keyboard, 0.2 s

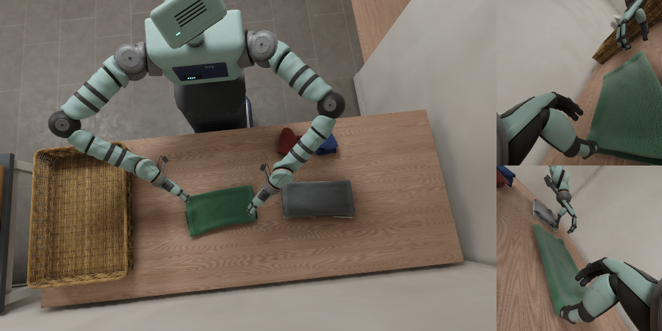R -283 1127 102, 29 93 -24, 72 -37 -59, 47, tips 13 10 105, 18 70 105, 3 69 105. L 8 1109 54, -23 93 -29, 58 37 73, 47, tips 12 -10 104, 18 -69 105, 3 -69 105. Base. Camera 1186, -1 98 20, 100 1 0

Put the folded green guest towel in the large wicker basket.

R> d4 r4 w2 i2 e5 j2 z3 thumb 0 -2 0 middle 0 2 0 L> a6 r5 w13 i2 q7 l1 z3 thumb 0 1 0 middle 0 -1 0
